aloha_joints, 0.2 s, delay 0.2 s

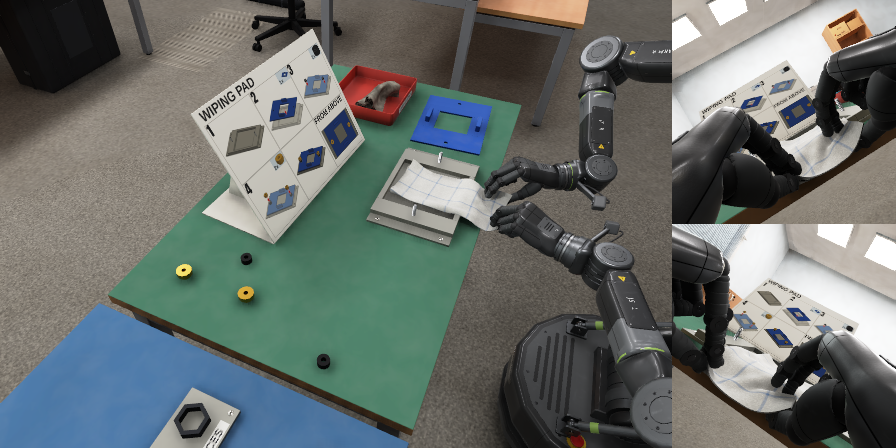R joints 73 33 -119 119 -43 -76 119, 455 -11 16, 67 36 -65, 63 20 75, 16, tips 15 32 124, 23 64 125, 6 61 125, -10 40 66, -21 39 59. L joints 32 47 -77 126 -53 -55 99, 430 71 18, 69 -32 -65, -64 15 -75, 0, tips 14 -39 125, 23 -49 125, 7 -50 126, -10 -43 56, -22 -42 51. Torso joints 224. Base. Camera 467 858 720, 28 -65 -71, -92 -40 0
[0.553, 0.822, -1.336, 2.194, -0.933, -0.967, 1.723, 0.00, 0.014, -0.039, 0.125, 0.023, -0.049, 0.125, 0.007, -0.050, 0.126, -0.010, -0.043, 0.056, -0.022, -0.042, 0.051, 1.269, 0.570, -2.085, 2.073, -0.742, -1.328, 2.069, 0.17, 0.015, 0.032, 0.124, 0.023, 0.064, 0.125, 0.006, 0.061, 0.125, -0.010, 0.040, 0.066, -0.021, 0.039, 0.059, 0.224, 0.000, 0.000, 0.000]

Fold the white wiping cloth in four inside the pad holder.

[0.553, 0.822, -1.336, 2.194, -0.933, -0.967, 1.723, 0.00, 0.017, -0.060, 0.117, 0.021, -0.040, 0.122, 0.005, -0.041, 0.122, -0.011, -0.042, 0.056, -0.022, -0.042, 0.051, 1.258, 0.575, -2.089, 2.077, -0.756, -1.334, 2.069, 0.04, 0.015, 0.038, 0.124, 0.023, 0.059, 0.125, 0.006, 0.054, 0.125, -0.010, 0.040, 0.067, -0.021, 0.039, 0.059, 0.224, 0.000, 0.000, 0.000]
